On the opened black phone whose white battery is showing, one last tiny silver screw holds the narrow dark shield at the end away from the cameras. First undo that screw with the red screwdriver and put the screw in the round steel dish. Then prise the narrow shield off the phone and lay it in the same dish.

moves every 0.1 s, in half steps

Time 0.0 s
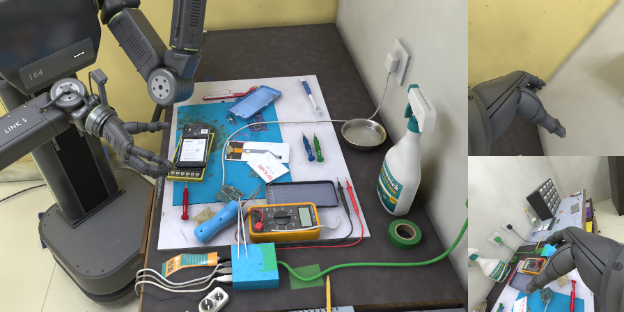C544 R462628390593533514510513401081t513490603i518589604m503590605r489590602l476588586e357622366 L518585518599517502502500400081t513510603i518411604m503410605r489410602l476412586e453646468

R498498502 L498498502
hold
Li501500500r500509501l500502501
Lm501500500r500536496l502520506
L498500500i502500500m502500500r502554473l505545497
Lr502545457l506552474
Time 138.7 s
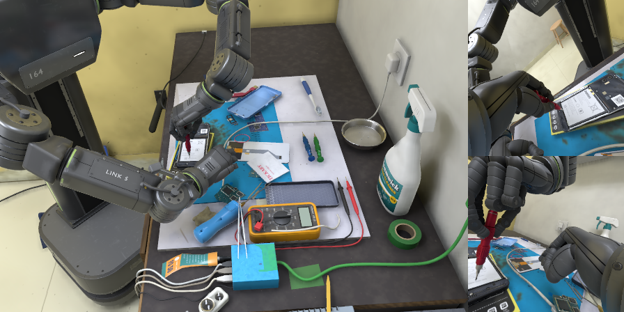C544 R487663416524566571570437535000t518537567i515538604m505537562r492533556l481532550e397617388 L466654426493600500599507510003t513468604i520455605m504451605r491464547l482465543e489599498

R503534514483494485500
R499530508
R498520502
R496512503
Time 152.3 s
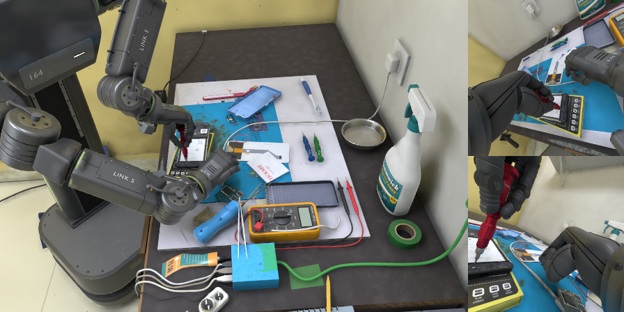C544 R487669418527569567564435541000t518537567i515538604m505537562r492533556l481532550e398621391 L463655421504600498418502443002t512468604i520456605m504450605r491464547l482465543e458564464

hold
L498496502
L498492502500502500500
L498488502500512500500
L498486502500528500500
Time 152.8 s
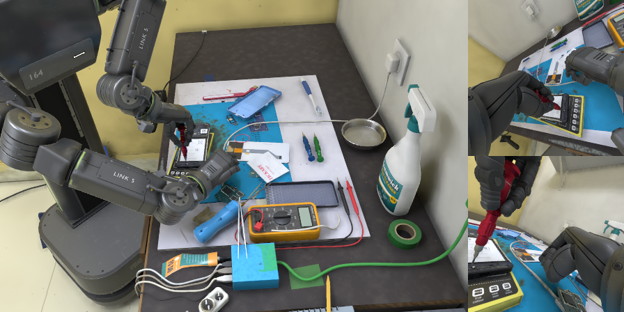C544 R488669418527569567564435541000t518537567i515538604m505537562r492533556l481532550e398621391 L463654422504600498416502445003t513468604i520455605m504450605r491464547l482465543e458564465

L498490502500550500500e502476520
L498494502500574500500e505470530
L499496504500598500500e527476546
L499498504500618500500t502486495i498507498m501512494e562496572
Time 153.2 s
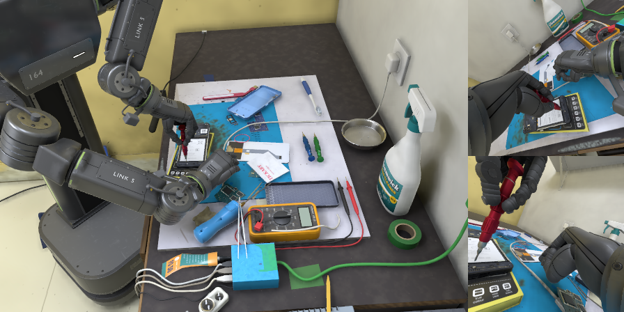C544 R487669418527569567564435541000t518537567i515538604m505537562r492533556l481532550e398621391 L464653422503600497402502483003t513468604i520455605m504450605r491464547l482465543e459560469

L497496505498630500500e582508593
L497498507498634500500e600534614
L495496507498636500500t502485494m500511495e612564636
L495494507498636500500e616596656
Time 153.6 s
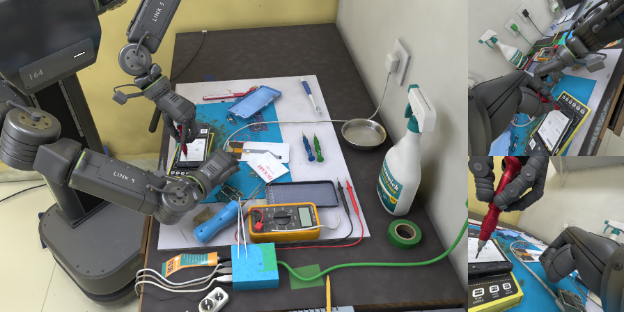C544 R487669418527569567564435541000t518537567i515538604m505537562r492533556l481532550e398621391 L463653422500600496411501545003t513469604i519456605m506450605r491464547l482465543e473563485

L499492508498636500500e601608660
L506492509498634500500e569588644
L506494511498630500500t501484494i499505498e541564614
L504496509498624500500e518528574
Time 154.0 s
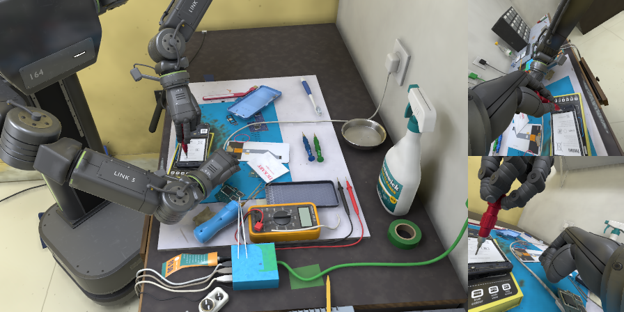C544 R488669418527569567564436541000t518537567i515538604m505537562r492533556l481532550e398621391 L463653424497600499472500596003t513469604i519456605m506450605r491464547l482465543e486576507

L503496506496614501500e505508540
L504496501494604501500e511536526
L506494499494596501500e518572521
L504496501496604503500
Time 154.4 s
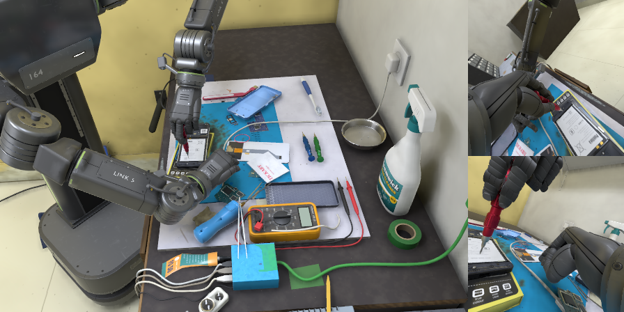C544 R488669418527569567564435541000t518537567i515538604m505537562r492533556l481532550e398621391 L464652424496600500529501596003t513469604i519456605m506450605r491464547l482465543e488581514

L503500508498618502500
L502504510498630502500
L499506508497636505500e501566427
Re501506504 L498506509497626505500e493536416
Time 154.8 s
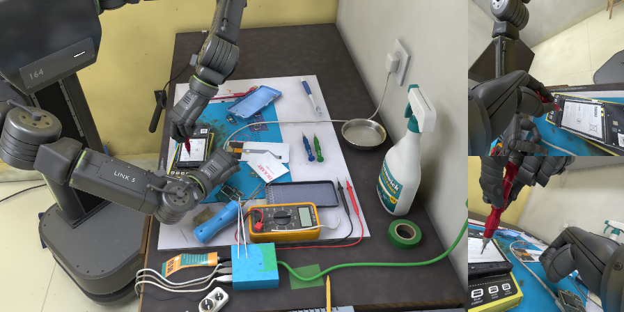C544 R488669418527569567564436541000t518537567i515538604m505537562r492533556l481532550e398621391 L465653426497600503583501556003t513469604i519456605m506450605r491464547l482465543e490595510

L497504507498610502500e488518415
L499502506498584500500
L499500504500560500500e488498447
L498500502500536500500t501485494i499504498
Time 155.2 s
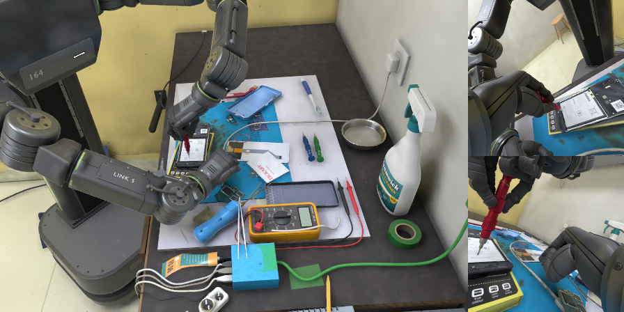C544 R488669418527569567564435541000t518537567i515538604m505537562r492533556l481532550e398621391 L465654427497600503599503514003t513469604i519456605m506450605r491464547l482465543e489598499

Lt500489496i500502499m499509496
hold
hold
hold
L497498494502500498500e496490489
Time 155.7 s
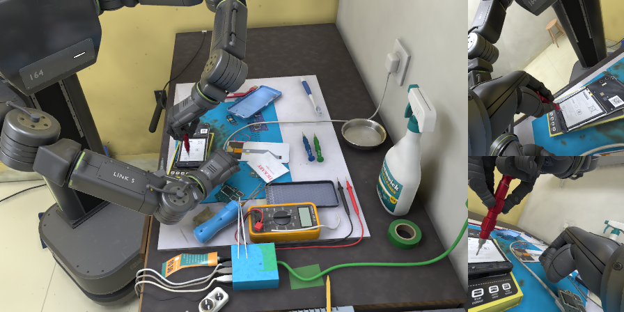C544 R488669418527569567564435541000t518537567i515538604m505537562r492533556l481532550e398621391 L465654427497600504600503509004t513469604i520456605m506450605r491464547l482465543e488597497

L494498489504500497500e494490477
L493498483504498497500e491484475
L490498481e491488475
L490500481500494500500e492488481
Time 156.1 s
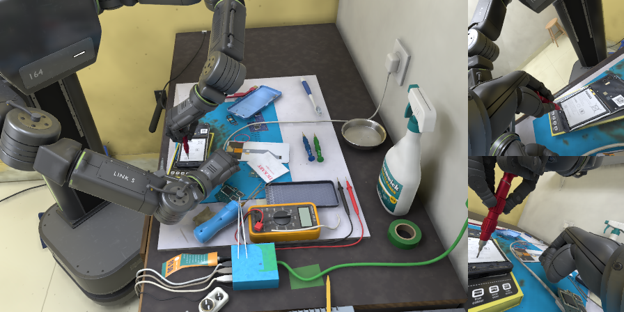C544 R488669418527569567564435541000t518537567i515538604m505537562r492533556l481532550e398621391 L464654425498600505600502509004t513469604i520456605m506450605r491464547l482465543e487595493

L493500485500492500500e496498487
L496500491500488500500e499502494
L497502496500486500500e501500504
L498502498500488500500
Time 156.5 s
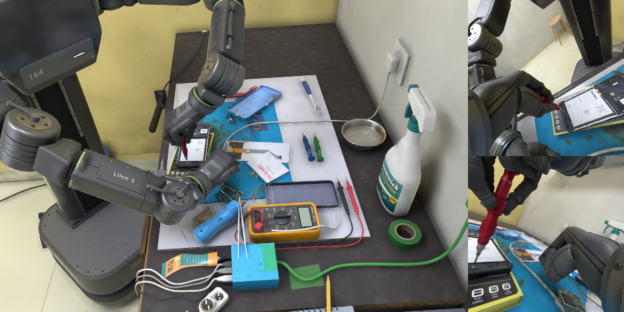C544 R488669418527569567564435541000t518537567i515538604m505537562r492533556l481532550e398621391 L464654423497600505599502514004t513469604i520456605m506450605r491464547l482465543e487594493

L498502500500490500500
hold
hold
hold
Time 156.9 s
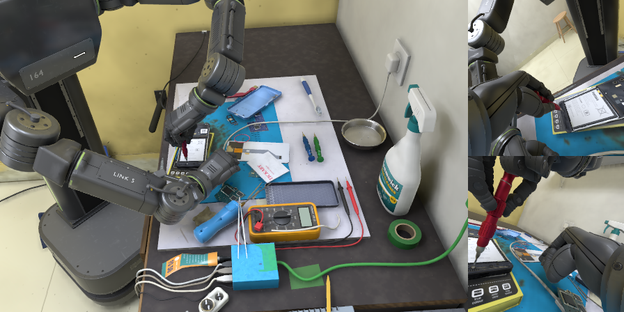C544 R488669418527569567564435541000t518537567i515538604m505537562r492533556l481532550e398621391 L464655423497600505598502519004t513469604i520456605m506450605r491464547l482465543e487594493

hold
L496498499
hold
hold
L498500500
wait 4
L498500500
hold
hold
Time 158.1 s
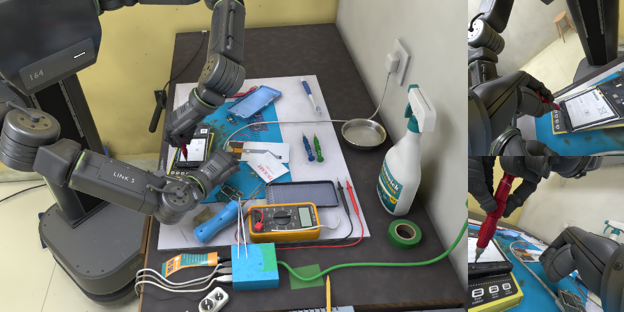C544 R488669418527569567564435541000t518537567i515538604m505537562r492533556l481532550e398621391 L464655422497600505598502519004t513469604i520456605m506450605r491464547l482465543e487594493

L498500500
L498502500500498498500
L498502500500494498500
L498502500500488500500
L498502502500480500500
